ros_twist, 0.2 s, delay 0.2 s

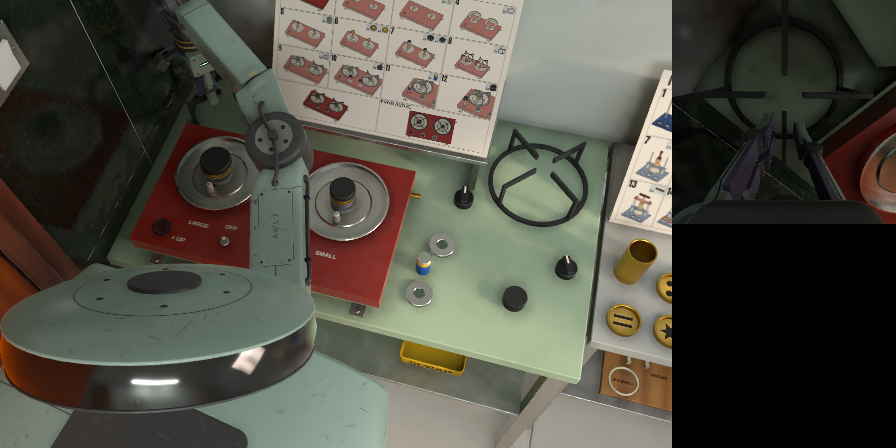R 757 436 839, 0 0 -100, -60 -80 0, 24. Base. Camera 32 -237 1918, 43 24 -87, 41 -91 -5

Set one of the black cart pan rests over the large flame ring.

twist: {linear: {x: 0.001, y: -0.001, z: -0.004}, angular: {x: 0.00, y: 0.00, z: 0.00}}
gripper: {position: 0.000}
cmd_vel: {linear: {x: 0.000, y: 0.000}, angular: {z: 0.00}}
